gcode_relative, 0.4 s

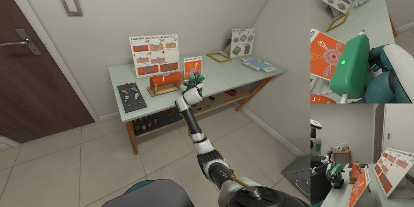R 614 -486 93, 91 -11 -40, -14 -99 -4, 79, tips 15 -2 124, 21 91 125, 4 91 125, -12 92 122, -27 93 108. Base. Camera 163 -34 506, 62 -27 -74, -34 -94 6

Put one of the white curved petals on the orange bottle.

G91 G1 X-24.8 Y2.8 Z9.1 A0.0 B0.0 C0.0 S76.5
M100 (thumb) 0.3 3.4 0.0
